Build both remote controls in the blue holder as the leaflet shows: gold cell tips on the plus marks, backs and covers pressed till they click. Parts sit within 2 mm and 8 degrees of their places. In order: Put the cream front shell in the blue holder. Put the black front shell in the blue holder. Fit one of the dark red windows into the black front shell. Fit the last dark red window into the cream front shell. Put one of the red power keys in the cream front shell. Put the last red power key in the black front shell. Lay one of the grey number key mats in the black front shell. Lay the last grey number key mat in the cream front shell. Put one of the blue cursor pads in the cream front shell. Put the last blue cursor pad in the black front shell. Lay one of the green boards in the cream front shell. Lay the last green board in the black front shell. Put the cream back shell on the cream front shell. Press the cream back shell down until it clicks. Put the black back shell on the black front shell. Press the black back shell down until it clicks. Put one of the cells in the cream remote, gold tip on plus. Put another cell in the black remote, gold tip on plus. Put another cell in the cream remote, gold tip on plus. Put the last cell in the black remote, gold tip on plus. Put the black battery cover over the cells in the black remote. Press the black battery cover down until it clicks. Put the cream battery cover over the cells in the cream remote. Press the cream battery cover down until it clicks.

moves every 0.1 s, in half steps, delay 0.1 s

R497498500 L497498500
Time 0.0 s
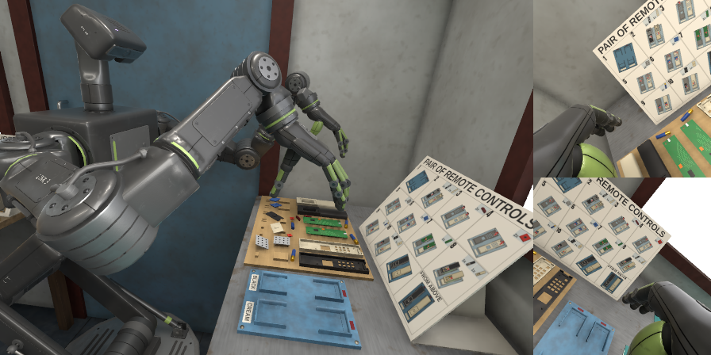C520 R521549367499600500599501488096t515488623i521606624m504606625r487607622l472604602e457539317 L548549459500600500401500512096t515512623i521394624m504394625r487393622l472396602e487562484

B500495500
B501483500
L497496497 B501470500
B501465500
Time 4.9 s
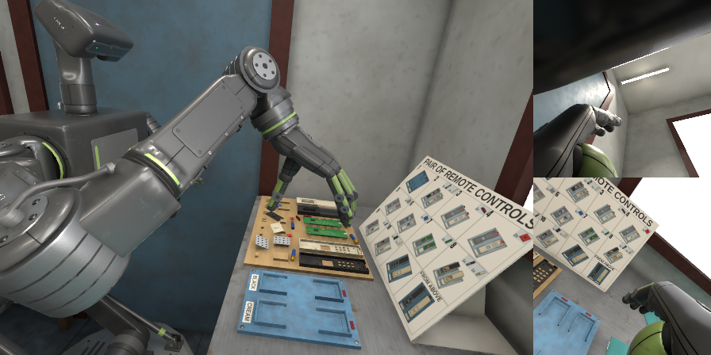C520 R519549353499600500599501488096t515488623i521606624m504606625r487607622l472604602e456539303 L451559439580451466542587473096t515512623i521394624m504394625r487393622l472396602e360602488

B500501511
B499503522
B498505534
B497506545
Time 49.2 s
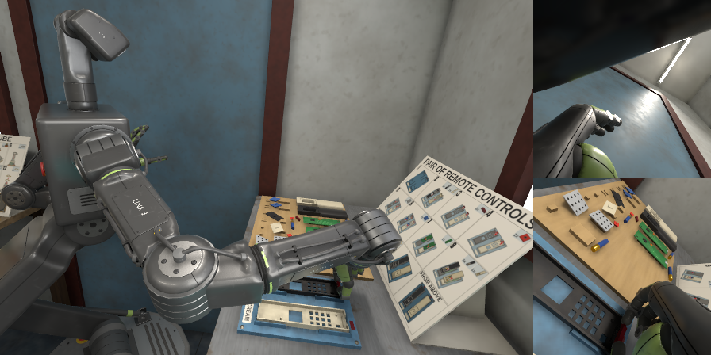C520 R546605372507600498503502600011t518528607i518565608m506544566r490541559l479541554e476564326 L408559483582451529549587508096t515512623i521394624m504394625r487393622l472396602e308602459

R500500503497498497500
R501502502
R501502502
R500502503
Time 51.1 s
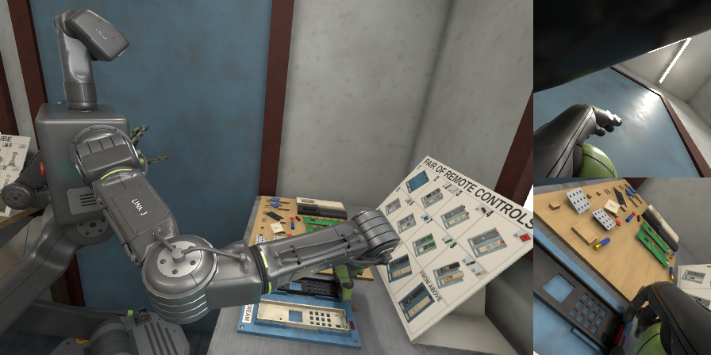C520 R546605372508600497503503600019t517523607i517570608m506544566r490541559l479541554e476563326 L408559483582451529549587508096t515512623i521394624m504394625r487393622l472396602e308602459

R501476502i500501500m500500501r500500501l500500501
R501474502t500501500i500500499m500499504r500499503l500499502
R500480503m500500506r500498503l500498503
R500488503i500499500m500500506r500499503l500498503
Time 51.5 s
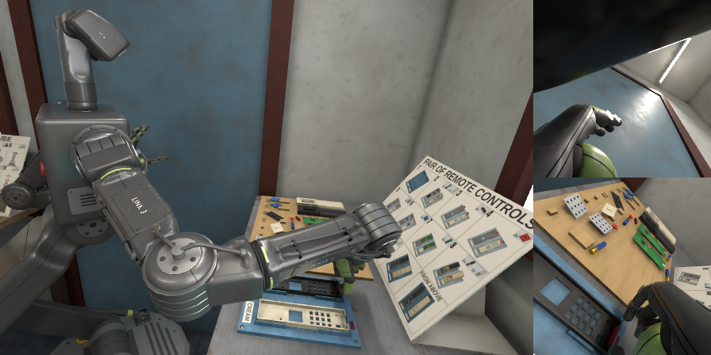C520 R546601371508600497503503600018t517523607i517571608m506543569r491540561l479540555e476562326 L408559483582451529549587508096t515512623i521394624m504394625r487393622l472396602e307602459

hold
Rm500500502r500500502l501500502
hold
Rr500500502
R498486510500504500500t500505500i500495500r499501502l500500501
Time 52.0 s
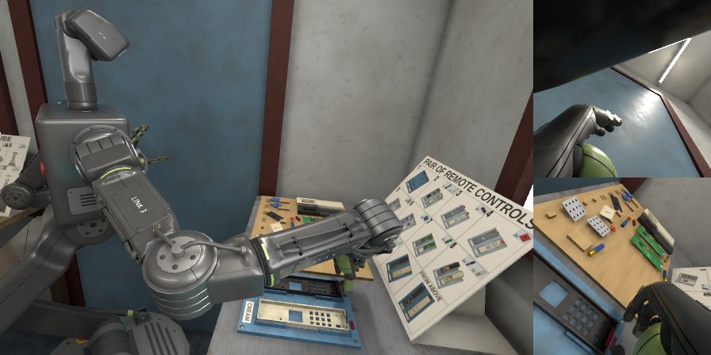C520 R546600371508600497503503600018t517524607i517570608m506544574r491539565l479539559e476562326 L408559483582451529549587508096t515512623i521394624m504394625r487393622l472396602e307602459

R497464521501514502500
R496454544506536500500i500495500
R491462575511560501500i500495500
R486476590515572502500t500501500i500495500e479484479
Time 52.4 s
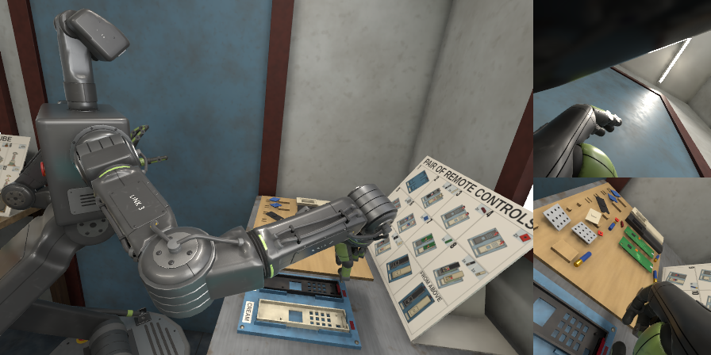C520 R546593378507600497522501598010t517529607i517565608m506544574r490540566l479539559e474557322 L408559483582451529549587508096t515512623i521394624m504394625r487393622l472396602e307602459

R487486591516572500500t500502500e488494489
R487492588514570498500t500503500e501502502
R486498584514568498500t500502499i500499499e513542521
R486498584514568495500i501497498r500500499e526580544
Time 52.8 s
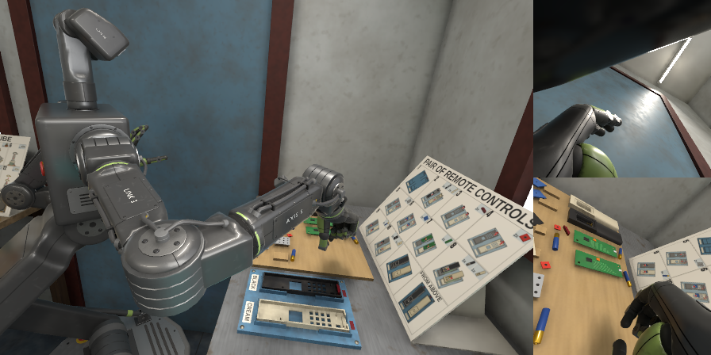C520 R542591397508600503569492572006t517531607i518561608m506544574r490540566l479539560e474559323 L408559483582451529549587508096t515512623i521394624m504394625r487393622l472396602e308602459

R487500591513572491500t500501500i500499500r501500500e539596575
R485504598512578489500t501502499i501497499r500500499e551604612
R485504601511582488500t500500501i499501501
R484508602509584486500t500501500r499500500
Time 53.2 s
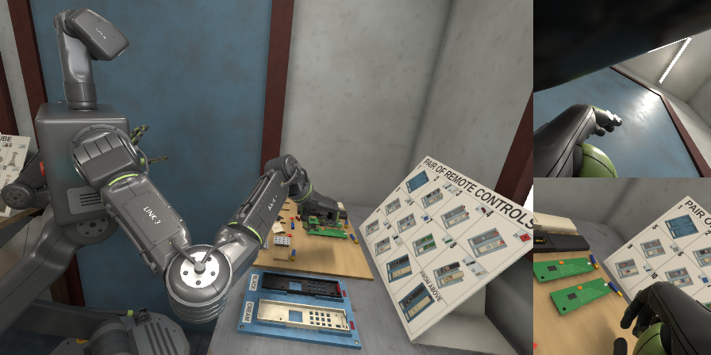C520 R539592416517598506595482525003t518533606i519559607m506544574r490540566l479539559e484580346 L408559483582451529549587508096t515512623i521394624m504394625r487393622l472396602e308602459

R486506584505568488500
R489508557501544492500i500501500r500500501
R492508536500530494500
R495506534500526494500e498520571
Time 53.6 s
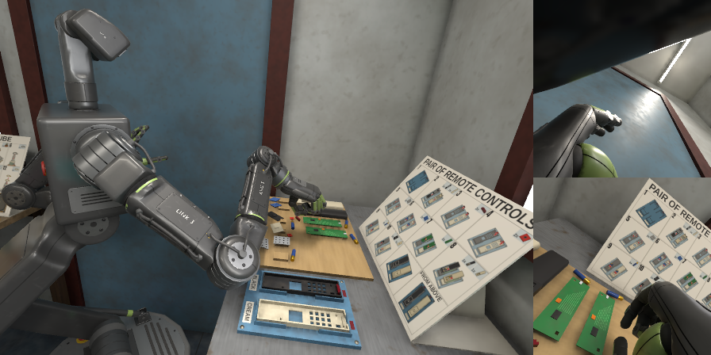C520 R537593432526596501595474482003t517534606i518561608m506544574r490540566l479539559e489588371 L408559483582451529549587508096t515512623i521394624m504394625r487393622l472396602e308602459

R498504537500526494500e462560605
R495508537500528494500e429582632
R487526549500538497500e416570646
R523482487498506494500 L508498506 B500500499
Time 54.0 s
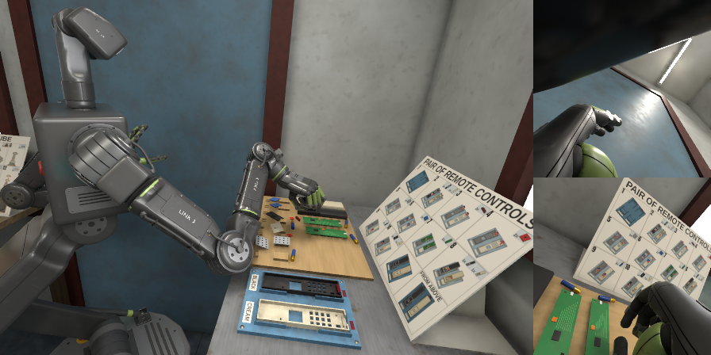C520 R536592436530595498590471468003t517534606i518561608m506544574r490540566l479539560e485595383 L407559483582451529549587508096t515512623i521394624m504394625r487393622l472396602e308602459

B501499499
R519480486500506494500
hold
hold
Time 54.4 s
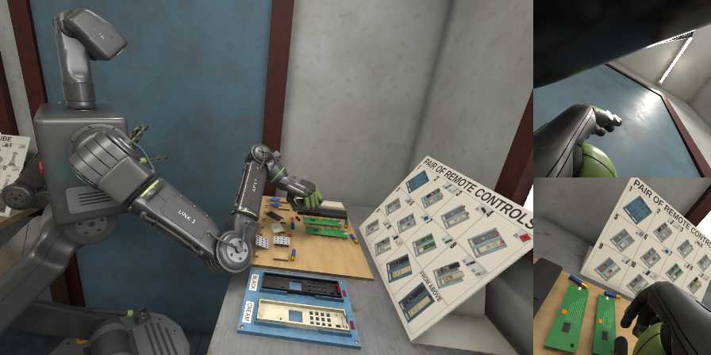C520 R538591436531595497589469467003t517534606i518561608m506544574r490540566l479539560e485594383 L407559483582451529549587508096t515512623i521394624m504394625r487393622l472396602e308602459

R502510514502512499500e467532553
R498520528500524497500e449544590
R491528538499528498500e449534593
R488526537499530496500e457518581
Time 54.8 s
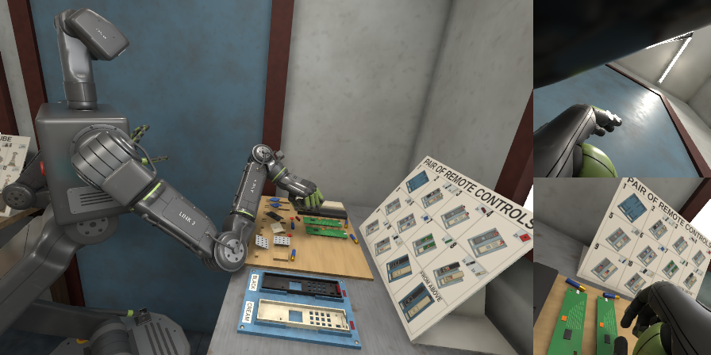C520 R538594440532595494585469457003t517534606i518561608m506544574r490540566l479539560e478601398 L409559483582451529549587508096t515512623i521394624m504394625r487393622l472396602e308602459

R485530537499528496500e463510567
R489534533500524497500e471504552
R494536524499518498500e478504535
R498534515499512498500
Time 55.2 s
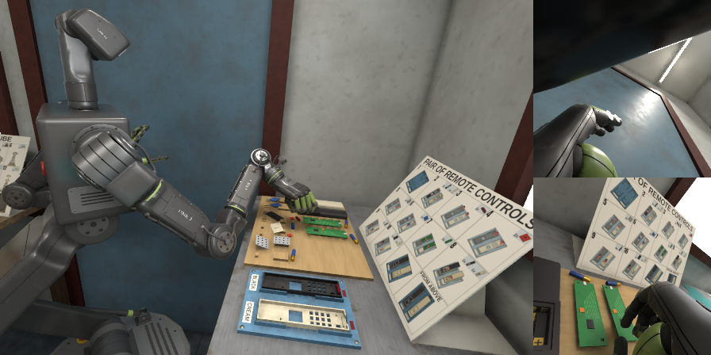C520 R535601447532594487574467441003t517534606i518561608m506544574r490540566l479539560e471602409 L408559483582451529549587508096t515512623i521394624m504394625r487393622l472396602e308602459

R498526507
R500516500
R502510499
R502508499
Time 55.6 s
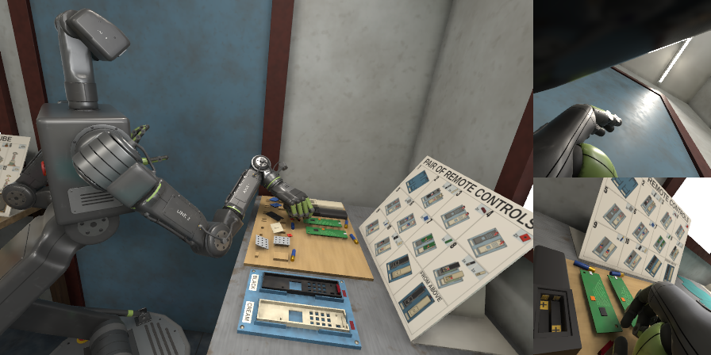C520 R535605448532594486572466439003t517534606i518561608m506544574r490540566l479539560e469603410 L408559483582451529549587508096t515512623i521394624m504394625r487393622l472396602e308602459

Rt500499501
R503508500
Rt500498501
Rt500498501
hold
R501510502
R503514503t500497502
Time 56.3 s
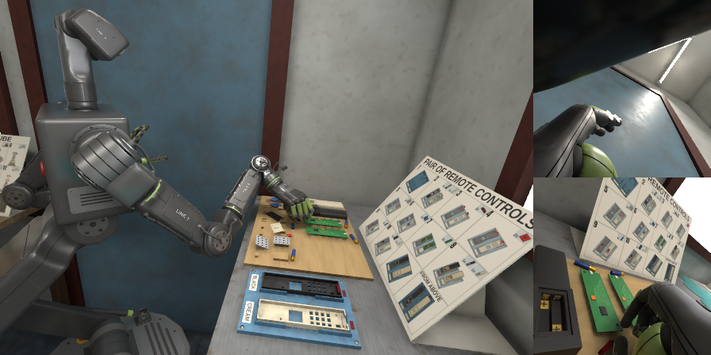C520 R535606448532594486572467439003t517535606i518561608m506544574r490540566l479539560e469603410 L408559483582451529549587508096t515512623i521394624m504394625r487393622l472396602e308602459

R505514506
R508514509
R511514509t501496502
R511512509t502495502
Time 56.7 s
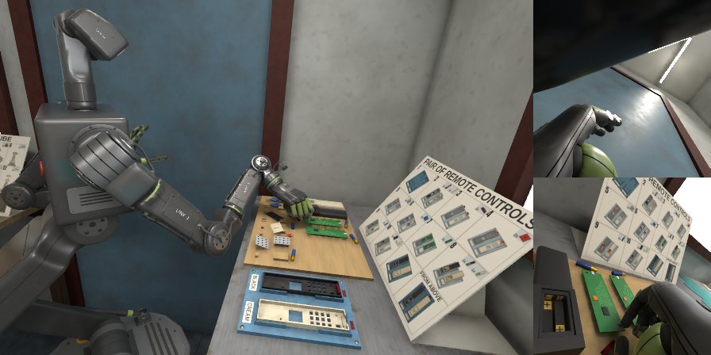C520 R535606449532594487572467439002t516535606i518561608m506544574r490540566l479539560e469602411 L408559483582451529549587508096t515512623i521394624m504394625r487393622l472396602e308602459

R511512509t503496502
R509508508
R507508505t502495503
R504506502500498500500t501495503
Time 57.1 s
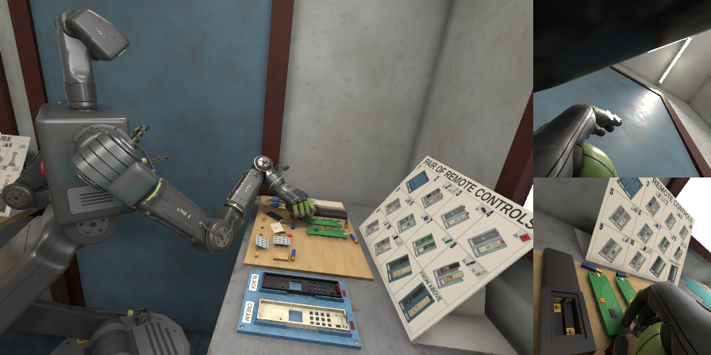C520 R537606451532594486572466439003t518535605i518561608m506544574r490540566l479539560e470601413 L408559483582451529549587508096t515512623i521394624m504394625r487393622l472396602e308602459

R504494499503486503500t501494504
R503484497507472508500t500495504
R503484495509456513500t499497502
R505490496512440516500t499502499e508518442
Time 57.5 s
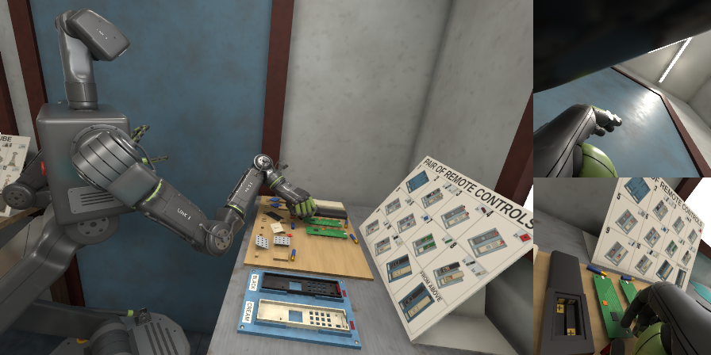C520 R537605451530595494581472449008t519530609i518561608m506544574r490540566l479539560e470603408 L408559483582451529549587508096t515512623i521394624m504394625r487393622l472396602e308602459

R506496498513434518500t499503498e511514437
R507498499512432519500t499503498
R507498502507432520500
R508496503506434522500
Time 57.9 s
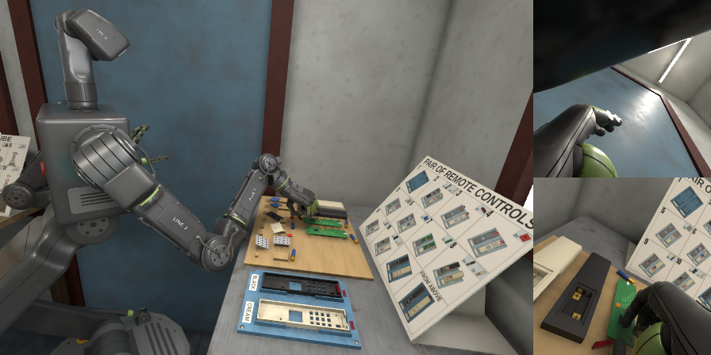C520 R538604452514598513599487492005t518532607i518561608m506544574r490540566l479539560e472605397 L408559483582451529549587508096t515512623i521394624m504394625r487393622l472396602e308602459

R500500503501498502500
Rt500501500
R503500500500500500500
hold
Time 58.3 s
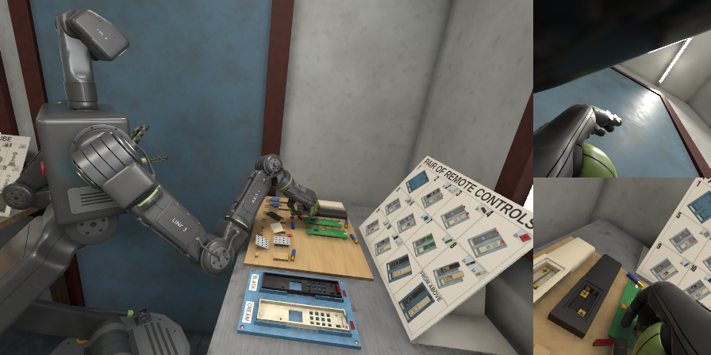C520 R537604452513598514599487493004t517533607i518561608m506544574r490540566l479539560e472605397 L408559483582451529549587508096t515512623i521394624m504394625r487393622l472396602e308602459

hold
R500480500
R500464500
R504470502
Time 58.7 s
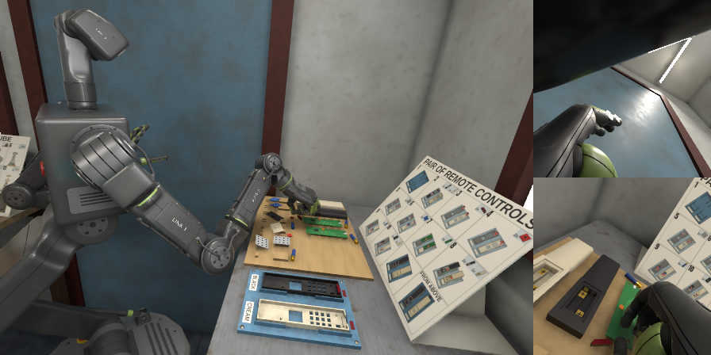C520 R537600452514598514599487493004t517534607i518561608m506544574r490540566l479539560e474604398 L407559483582451529549587508096t515512623i521394624m504394625r487393622l472396602e308602459

hold
hold
hold
hold
R496500501484500500500t500496500i499504500
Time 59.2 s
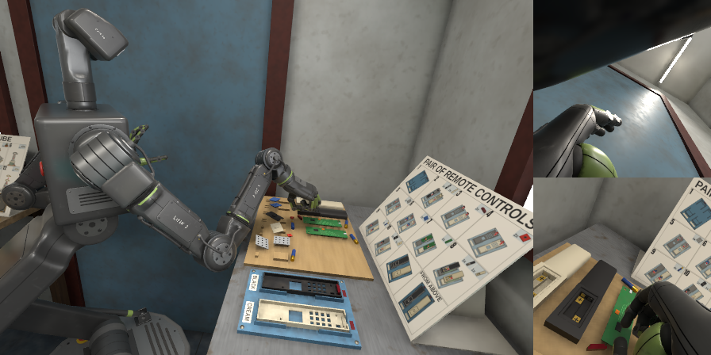C520 R537599452514598513599487493004t517534607i518561608m506544574r490540566l479539560e474603398 L408559483582451529549587508096t515512623i521394624m504394625r487393622l472396602e308602459

R487498501467500502500
R503502500500500500500
hold
hold
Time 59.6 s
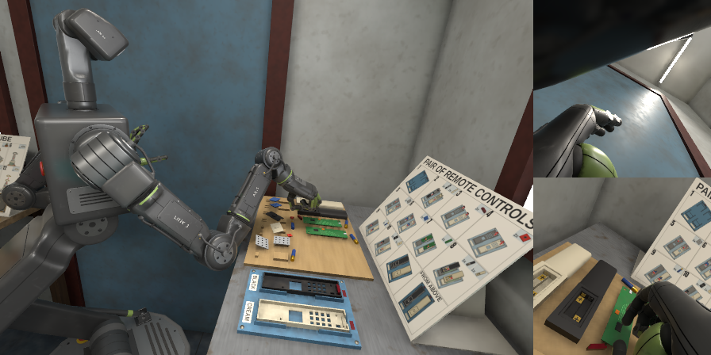C520 R537599452514598511599487493009t517530607i517565608m506544574r490540566l479539560e475603398 L408559483582451529549587508096t515512623i521394624m504394625r487393622l472396602e308602459

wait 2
R497502500486500502500
R489502499467500502500
R479500500452500503500
R473500500442500503500e516472534
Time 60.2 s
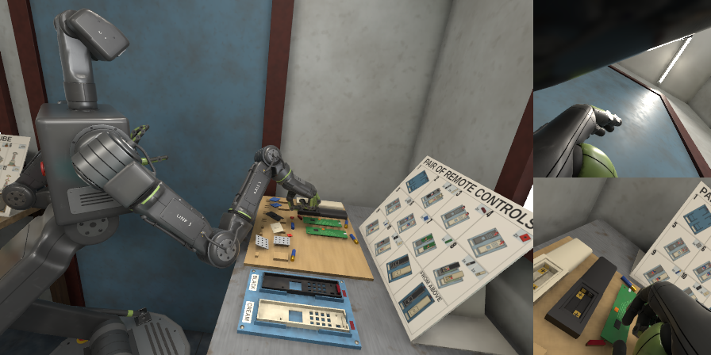C520 R535599451513599496599487496009t517530607i517565608m506544574r490540566l479539560e477600401 L408559483582451529549587508096t515512623i521394624m504394625r487393622l472396602e308602459

R473500500445500504500e483490560
R476500500452498503500e457508570
R482502500463498503500e460510554
R487502498473500503500e475504532
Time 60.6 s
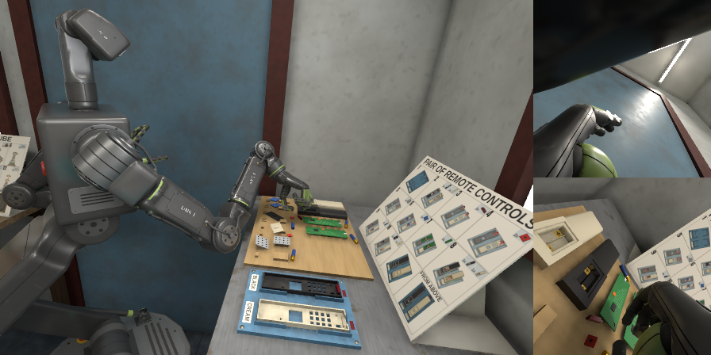C520 R530599450511590459599488502009t517530607i517565608m506544574r490540566l479539560e472599414 L408559483582451529549587508096t515512623i521394624m504394625r487393622l472396602e308602459

R493502498484500500500e486502515
hold
hold
hold
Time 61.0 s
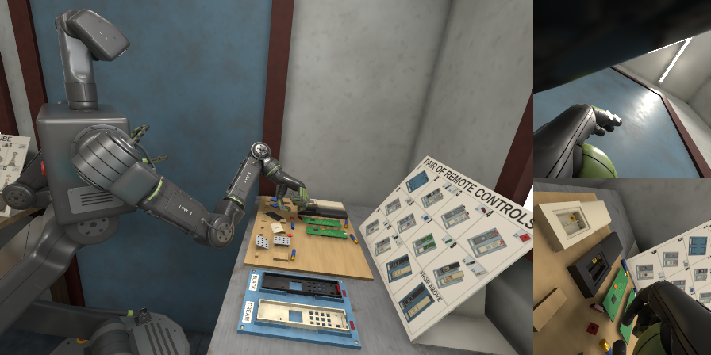C520 R528599449511586450599489503009t517530607i517565608m506544574r490540566l479539560e470599415 L408559483582451529549587508096t515512623i521394624m504394625r487393622l472396602e308602459

hold
hold
R503500497
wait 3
R499510508500502500500
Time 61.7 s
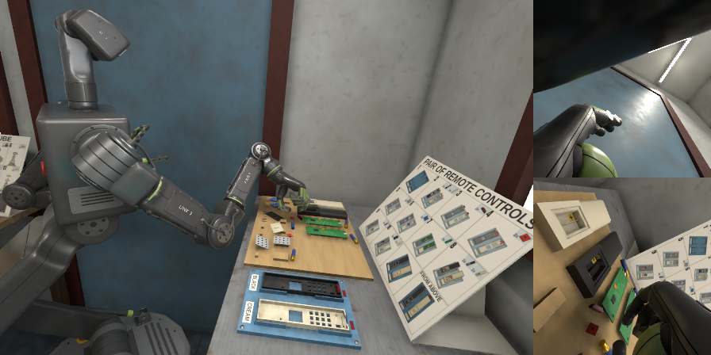C520 R529599449511586450599489503009t517530607i517565608m506544574r490540566l479539560e470600415 L408559483582451529549587508096t515512623i521394624m504394625r487393622l472396602e308602459

R500520518
R499526520502502499500
R499526514
R501522507
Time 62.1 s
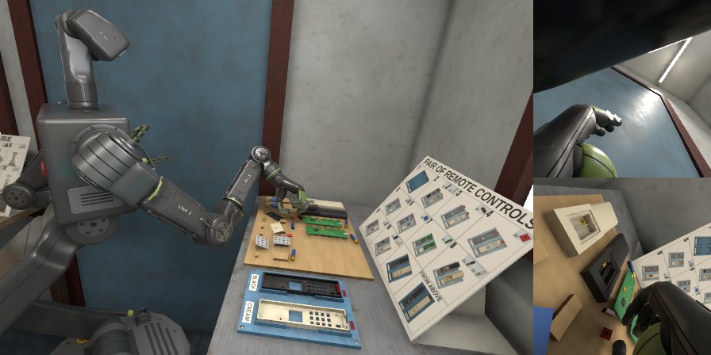C520 R528604452511586451599488501009t517530607i517565608m506544574r490540566l479539560e468600417 L408559483582451529549587508096t515512623i521394624m504394625r487393622l472396602e308602459

R501516502
R500510500
R500506500
hold
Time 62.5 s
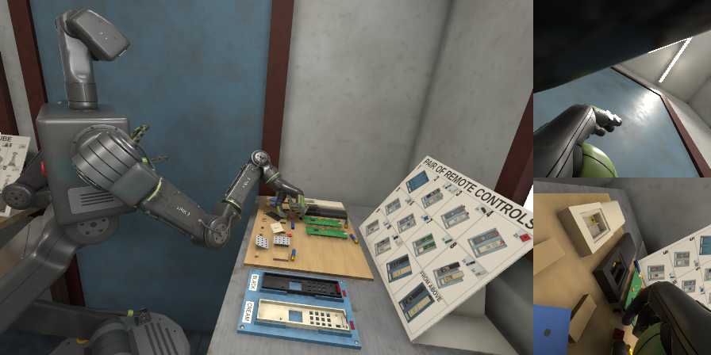C520 R528607453511586451599488501009t517530607i517565608m506544574r490540566l479539560e467601416 L408559483582451529549587508096t515512623i521394624m504394625r487393622l472396602e308602459

R502500499
R502500499
hold
Rt500505500i501495500
hold
Ri501495500
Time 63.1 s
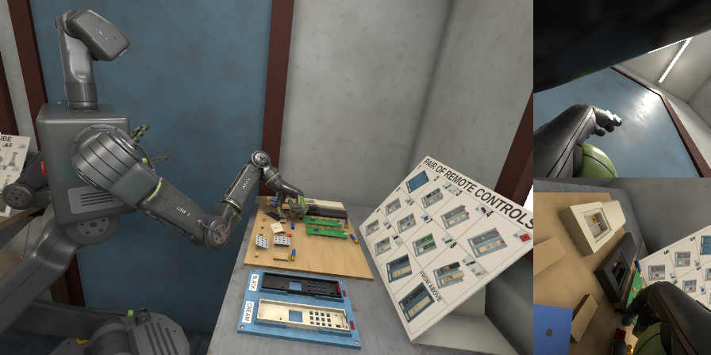C520 R528607453511586451599488501004t517533607i518561608m506544574r490540566l479539560e467601416 L408559483582451529549587508096t515512623i521394624m504394625r487393622l472396602e308602459

Ri500495500
Ri500495500
Rt500501500i500494500
Rt500502500i501494500
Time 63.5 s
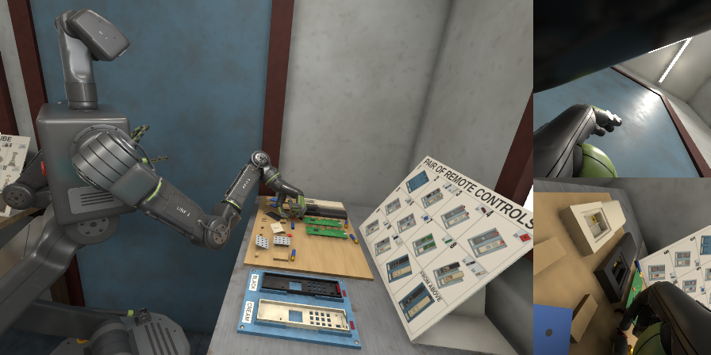C520 R529607453511586451599488501000t517535607i518556609m506544574r490540566l479539560e467601416 L408559483582451529549587508096t515512623i521394624m504394625r487393622l472396602e308602459

Rt500503500i501495499
Rt500499499i500498499
Rt500501498i500497497m500500499r500500498l500501499
Rm500500497r500500497l500500498
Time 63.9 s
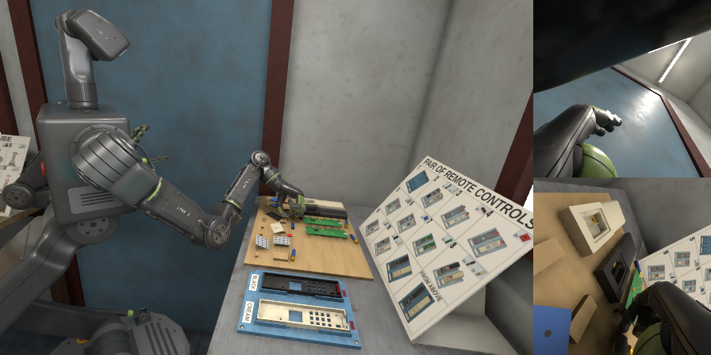C520 R529607453511586451599488501000t517536606i519553608m506544574r490540566l479539559e467601416 L408559483582451529549587508096t515512623i521394624m504394625r487393622l472396602e308602459

Rt500502499m500500497r500500497l501500497
Rm500500497r500500497l501500497
Rt500504501i500499501m500500503r500500502l500500502
hold
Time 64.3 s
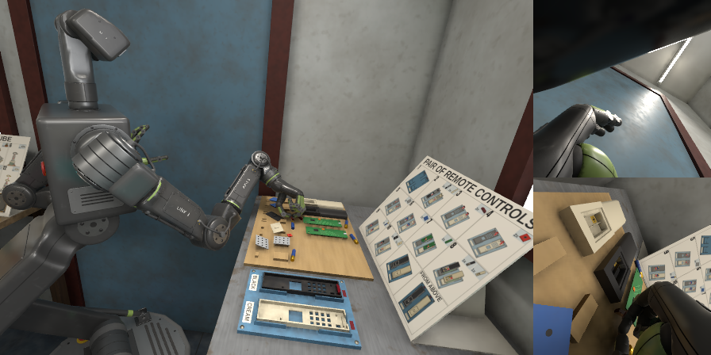C520 R528607453511586451599488501000t517538605i519551607m506543571r490540563l479539557e467601416 L408559483582451529549587508096t515512623i521394624m504394625r487393622l472396602e308602459

R500496500t500504501
R500492500t500501499i500499499
R500486500t501501498m500500498r500501498l501501498
R502482499t501502498i501496498m500500497r500500497
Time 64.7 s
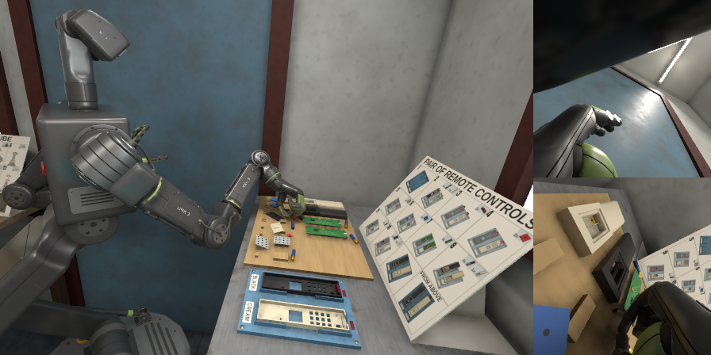C520 R528606453511586451599488501000t517539606i519552607m506543573r490540565l479539559e468601417 L408559483582451529549587508096t515512623i521394624m504394625r487393622l472396602e308602459

R502478499m500500497r500500497l501500497
R502478499i500497499m500500497r500500497l500500498
R500486500r500501498
R500494500m500500498l500501499
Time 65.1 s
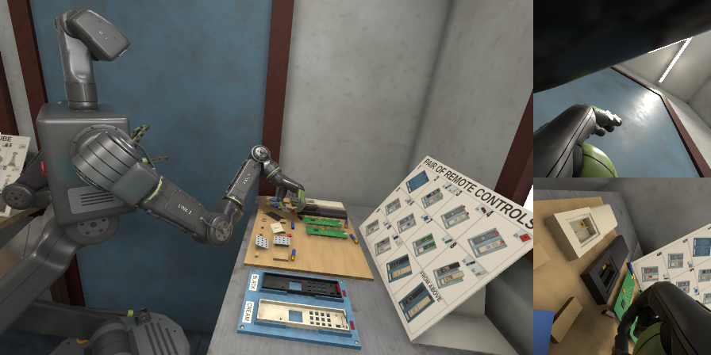C520 R528602453511586451599488501000t518538607i519551607m506544569r490540562l479540556e469599418 L408559483582451529549587508096t515512623i521394624m504394625r487393622l472396602e308602459

Rr500501499
hold
hold
L500494500
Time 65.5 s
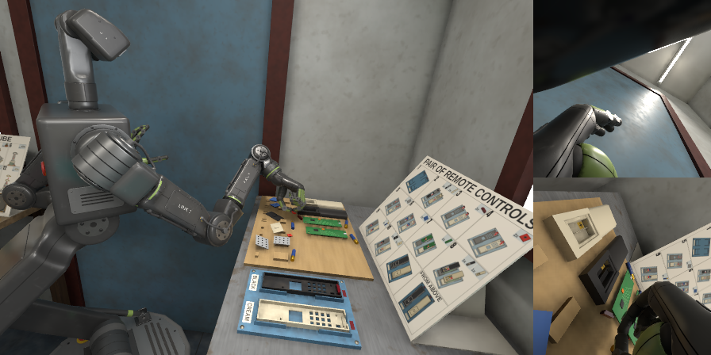C520 R528602453511586451599488501000t518538607i519550607m506544569r490541561l479540555e469599418 L408559483582451529549587508096t515512623i521394624m504394625r487393622l472396602e308602459

R502502499e499492496 L500486500e500486500
Re493484492 L502476499e500476500
Re491480492 L502470499e500468500
Re489478494 L502468499e500466500
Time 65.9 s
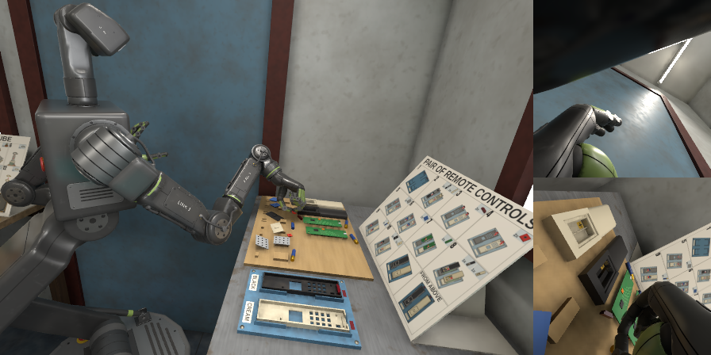C520 R529602452511586451599488501000t518538607i519550607m506544569r490541561l479540555e468596416 L408554483582451529549587508096t515512623i521394624m504394625r487393622l472396602e308598459

Re489476494 L500464500e500464500
R501500502e489476494 L500464500e500464500
Re491476492 L500466500e500466500
R500498500e492480494 L502472499e500472500
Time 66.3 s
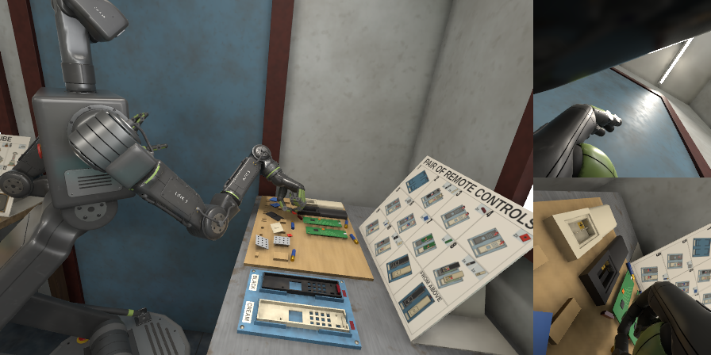C520 R529602453511586451599488501000t518538607i519550607m506544568r490541561l479540555e465591415 L408546483582451529549587508096t515512623i521394624m504394625r487393622l472396602e308590459

Re495486497 L502480499e500480500
L500486500e500490500
L500494500e500496500
hold
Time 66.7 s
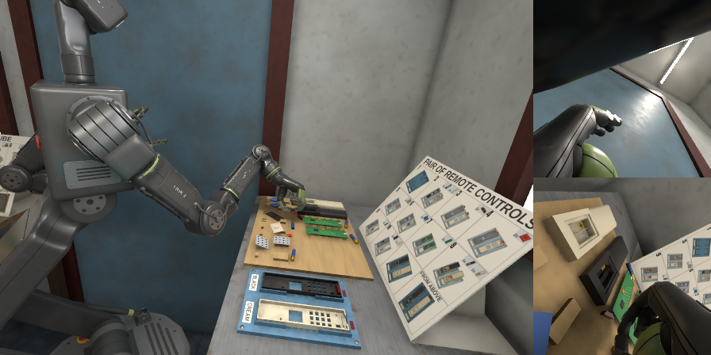C520 R529602453511586451599488501000t518538607i519550607m506544568r490541561l479540555e465589414 L408544483582451529549587508096t515512623i521394624m504394625r487393622l472396602e308587459

hold
R498498504500492500500
R494500511500484500500
R490500516500478500500
R490502519500472500500
